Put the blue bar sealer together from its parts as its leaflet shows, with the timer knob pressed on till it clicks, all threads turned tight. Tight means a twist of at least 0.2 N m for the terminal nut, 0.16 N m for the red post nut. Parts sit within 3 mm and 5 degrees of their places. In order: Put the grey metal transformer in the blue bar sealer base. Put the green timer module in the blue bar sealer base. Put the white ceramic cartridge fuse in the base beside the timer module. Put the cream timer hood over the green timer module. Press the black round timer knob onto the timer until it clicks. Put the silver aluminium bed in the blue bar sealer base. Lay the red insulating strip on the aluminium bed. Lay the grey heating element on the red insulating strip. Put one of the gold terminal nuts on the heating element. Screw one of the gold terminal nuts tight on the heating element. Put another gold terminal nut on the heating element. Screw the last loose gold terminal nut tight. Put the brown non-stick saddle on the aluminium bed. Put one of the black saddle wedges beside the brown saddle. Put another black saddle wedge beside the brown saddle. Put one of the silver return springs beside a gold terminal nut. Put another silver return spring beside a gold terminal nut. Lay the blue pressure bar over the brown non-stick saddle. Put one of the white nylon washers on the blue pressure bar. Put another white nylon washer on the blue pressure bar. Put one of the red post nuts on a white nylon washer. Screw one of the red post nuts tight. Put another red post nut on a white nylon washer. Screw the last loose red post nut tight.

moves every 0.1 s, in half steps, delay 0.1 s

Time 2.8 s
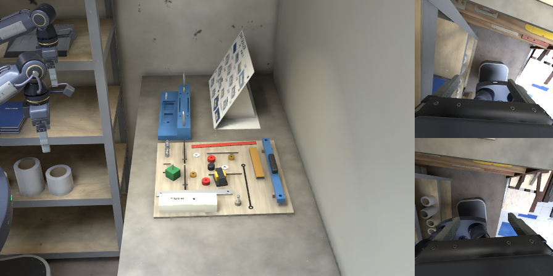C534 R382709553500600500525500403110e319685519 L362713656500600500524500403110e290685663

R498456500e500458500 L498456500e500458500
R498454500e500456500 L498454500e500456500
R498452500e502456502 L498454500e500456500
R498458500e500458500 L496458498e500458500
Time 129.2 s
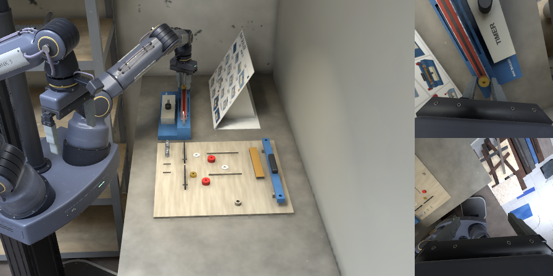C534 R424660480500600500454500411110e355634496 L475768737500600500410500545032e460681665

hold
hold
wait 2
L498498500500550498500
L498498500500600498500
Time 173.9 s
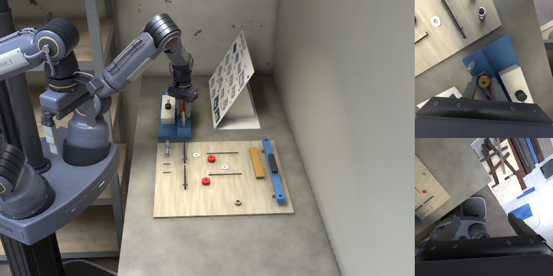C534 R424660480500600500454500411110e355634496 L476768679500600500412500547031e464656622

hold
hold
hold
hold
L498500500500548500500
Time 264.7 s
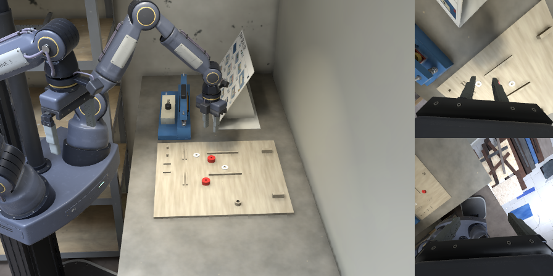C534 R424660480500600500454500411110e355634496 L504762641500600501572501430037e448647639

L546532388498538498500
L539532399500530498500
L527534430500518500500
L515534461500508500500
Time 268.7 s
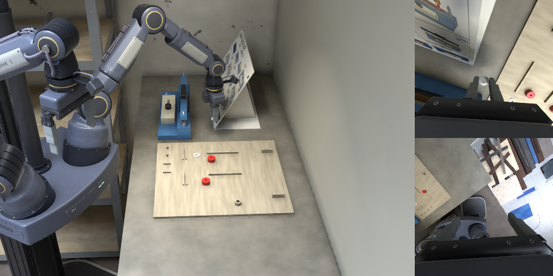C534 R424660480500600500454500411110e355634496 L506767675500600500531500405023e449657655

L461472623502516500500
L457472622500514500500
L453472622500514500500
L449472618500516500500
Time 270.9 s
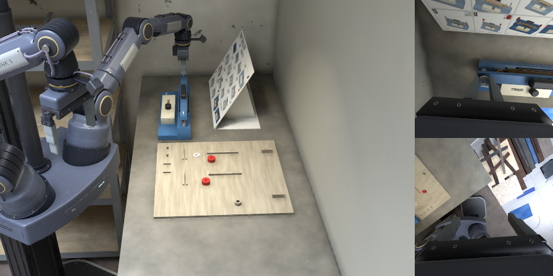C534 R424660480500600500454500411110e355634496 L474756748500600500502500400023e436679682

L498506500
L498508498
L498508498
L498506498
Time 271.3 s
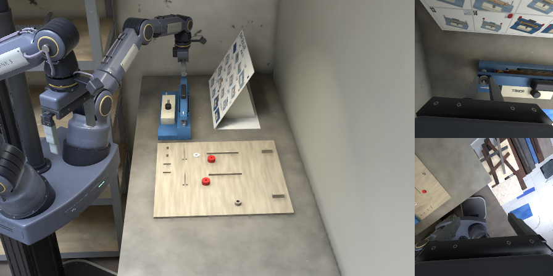C534 R424660480500600500454500411110e355634496 L475758748500600500502500400023e436680683

L498504498
hold
hold
L498498500500500500510
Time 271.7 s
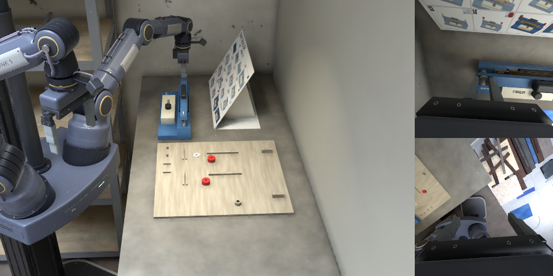C534 R424660480500600500454500411110e355634496 L475759748500600500502500400023e436680683

L498498500500500500508
hold
L498498498
hold
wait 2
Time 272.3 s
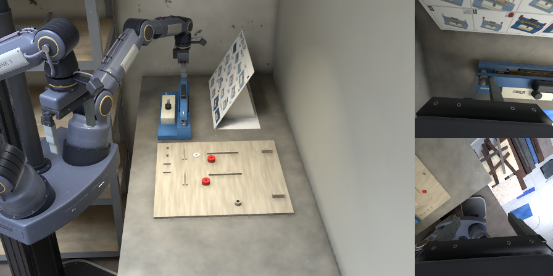C534 R424660480500600500454500411110e355634496 L475759748500600500502500400023e437680683

hold
hold
hold
L502472494
L511452481
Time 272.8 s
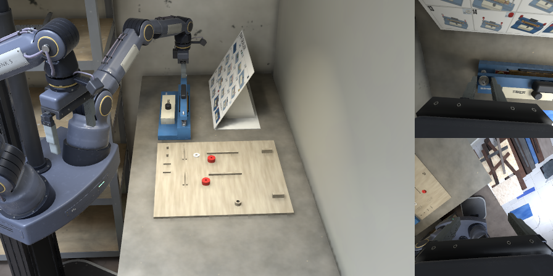C534 R424660480500600500454500411110e355634496 L475759748500600500502500400031e437680683

L534458447
L552484412
L552504386500502500500
L539516375500502500505e503438454
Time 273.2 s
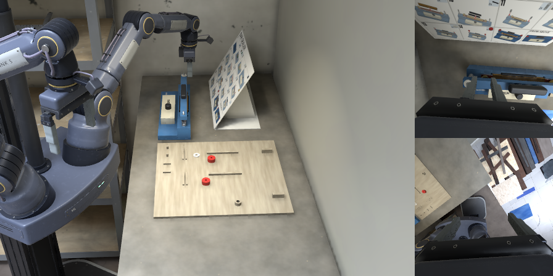C534 R424660480500600500454500411110e355634496 L483752735500600500502500400031e438671676

L524520370
L516520366
L508522365
L504522361
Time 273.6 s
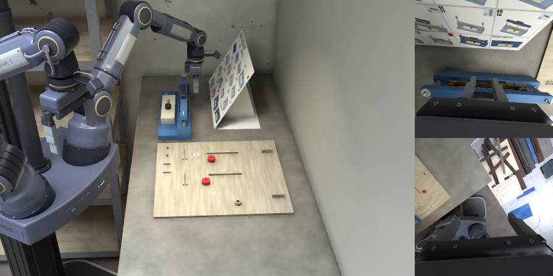C534 R424660480500600500454500411110e355633496 L489757707500600501501501400036e438658666

L498520366
L496520366
L496522362
L496520368
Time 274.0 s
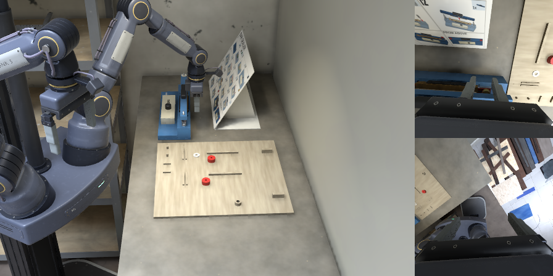C534 R424660480500600500454500411110e355634496 L490762679500600501501501400036e438650656

L494520364498502500500
L494520368
L494522368
L495522380e528504476
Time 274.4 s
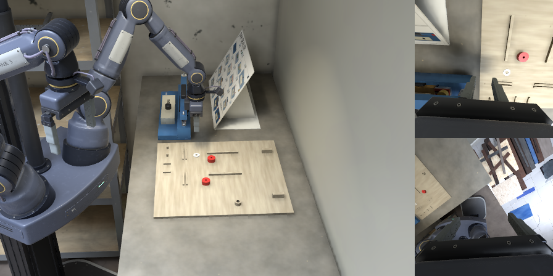C534 R424660480500600500454500411110e355634496 L490767650500600500500500400036e440647648

L496528414
L497532454
L499522482
L498508496
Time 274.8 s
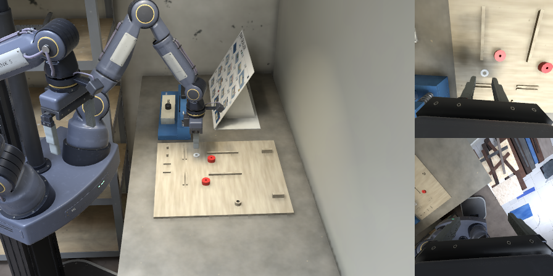C534 R424660480500600500454500411110e355633496 L489773634500600500500500400036e447649644

hold
hold
hold
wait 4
L498516500
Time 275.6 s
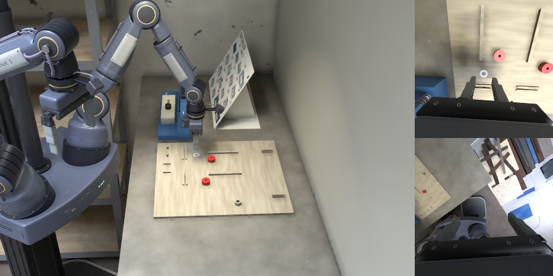C534 R424660480500600500454500411110e355633496 L489774634500600500500500400036e448649644

L498534500
L498542500
L500538500
L500530500
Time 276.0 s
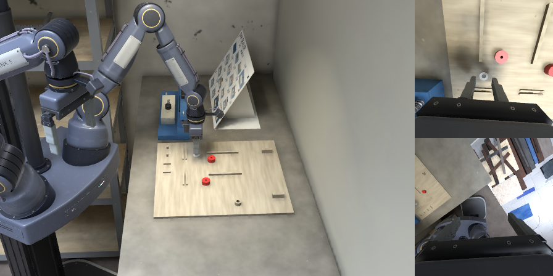C534 R424660480500600500454500411110e355633496 L489780634500600500500500400036e452653644

L498522500
L498512500
hold
hold
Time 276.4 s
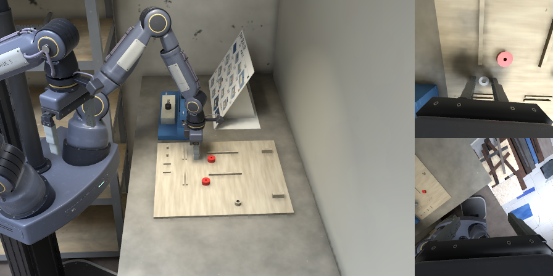C534 R424660480500600500454500411110e355633496 L490785634500600500500500400036e456656644

L498500500500500500479
hold
hold
hold
hold
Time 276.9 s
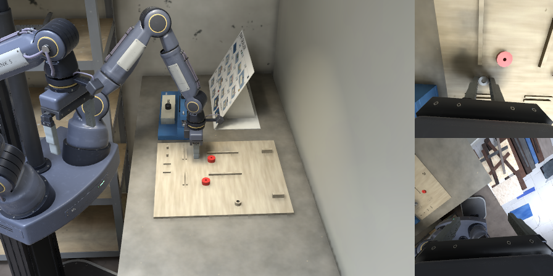C534 R424660480500600500454500411110e355633496 L490785634500600499500499400023e456656644

hold
hold
hold
L496478504500500500490
L495452512
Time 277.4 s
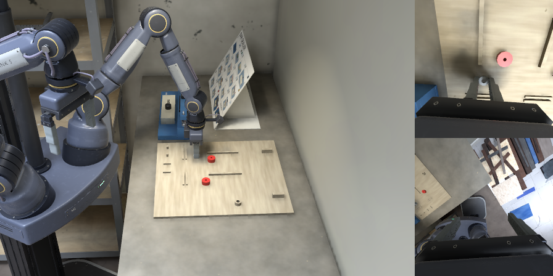C534 R424660480500600500454500411110e355633496 L489785634500600500500500400022e456656644

L485426537500496500500
L474414560500494500500
L469408574500492500500
L468408579500492500500
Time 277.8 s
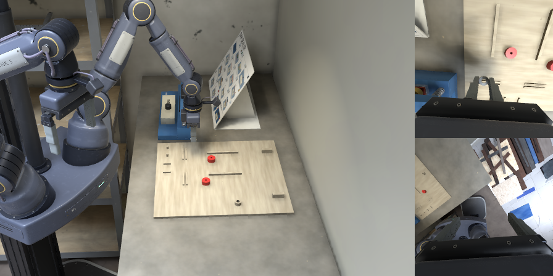C534 R424660480500600500454500411110e355633496 L486769644500600500503500400022e443647646

L468410581500492500500
L468418581500492502500
L471448574500494502500
L476484562500496500500
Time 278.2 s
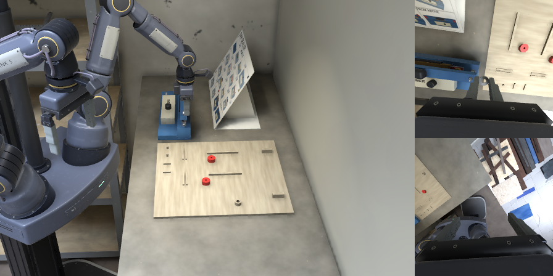C534 R424660480500600500454500411110e355633496 L479751660500600500509500400022e426639644

L485514537
L493528515
L498522502
hold
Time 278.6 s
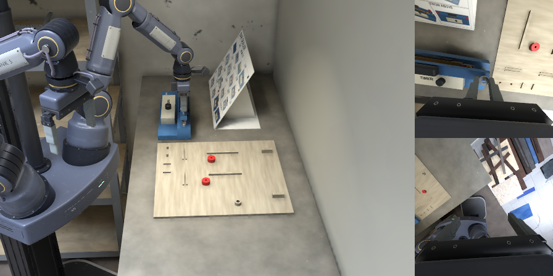C534 R424660480500600500454500411110e355633496 L477754667500600500510500400022e426639645

hold
hold
L498500498
L498502498
L498504500502500500500
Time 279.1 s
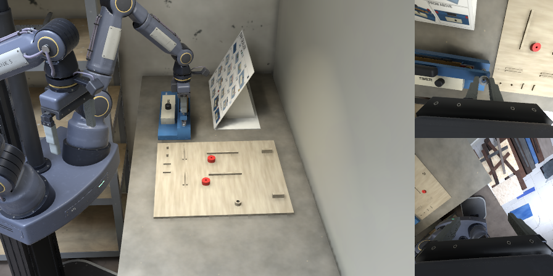C534 R424660480500600500454500411110e355633496 L477755667500600500510500401022e427639646

L496508500
L496508500
L498508500
L498508500
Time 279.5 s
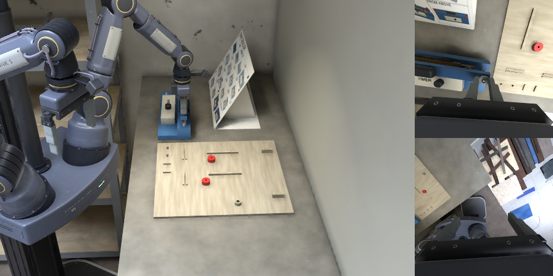C534 R424660480500600500454500411110e355633496 L477756667500600501510501401022e428640646

L498508500
L498508500
L498508500
L498506500
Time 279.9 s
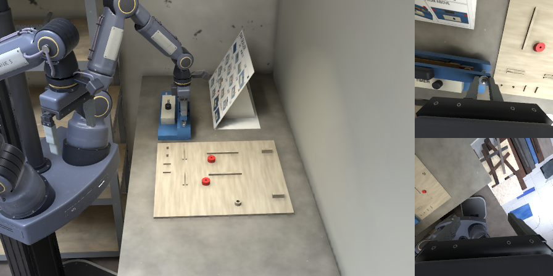C534 R424660480500600500454500411110e355633496 L477758667500600501510501401022e429641647

hold
L498498500
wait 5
L498500500500500500510
hold
hold
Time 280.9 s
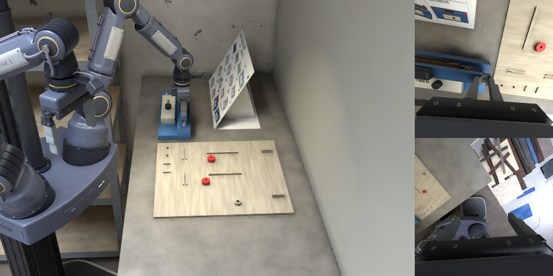C534 R424660480500600500454500411110e355633496 L477759667500600501510501401021e429641647

hold
hold
L498498498
hold
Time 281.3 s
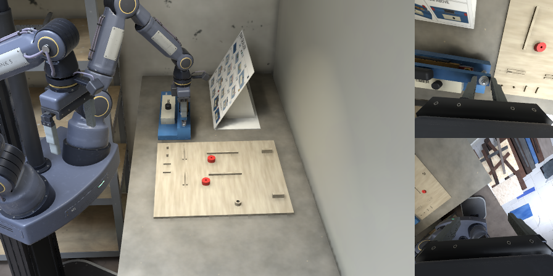C534 R424660480500600500454500411110e355633496 L477759667500600501510501401031e429641647

hold
L498494500
L500474498
L503456492500496500500
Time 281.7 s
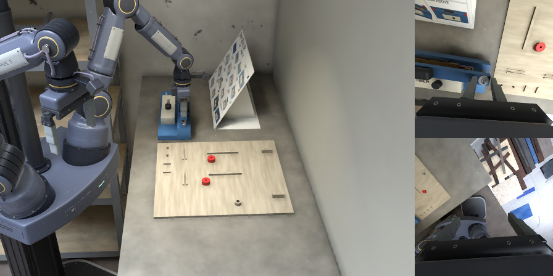C534 R424660480500600500454500411110e355633496 L477758667500600501510501401031e429641647

L518456469500482500500
L530470446500466500500
L536492439500448500500
L534510443498436500510
